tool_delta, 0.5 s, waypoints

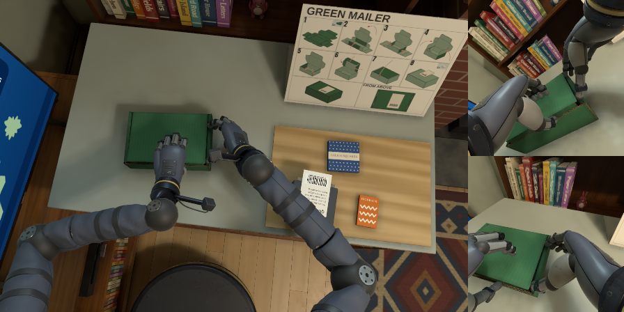R -63 969 275, -58 82 2, 8 3 100, 84, tips 16 -3 124, 22 96 125, 4 96 125, -13 96 121, -28 97 106. L -140 956 237, 1 93 38, -3 38 -93, 50, tips 15 -15 124, 21 -79 126, 4 -79 125, -13 -80 122, -27 -81 109. Base. Camera 1214, 0 97 24, 100 0 0

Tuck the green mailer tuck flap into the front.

R493499510501499501499t496501500i497501500m500499500r500500500l500501500 L500492499500500500501t500500500m500500500r500500500l500501500 B500500500
